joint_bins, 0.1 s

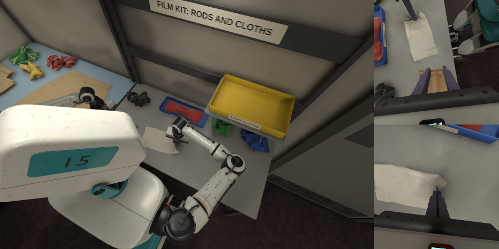R joints 74 23 -85 102 78 -86 69, 410 -26 18, -2 11 -99, 14 -98 -11, 3. L joints 121 86 -117 127 -70 79 -51, 326 279 131, -1 -35 -94, -100 1 0, 40. Torso joints 326. Base. Camera 77 -259 973, 44 22 -87, 43 -90 -1

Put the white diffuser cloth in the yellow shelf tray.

131 125 128 127 129 124 129 0 128 128 128 128 128 128 128 79 128 128 128 128
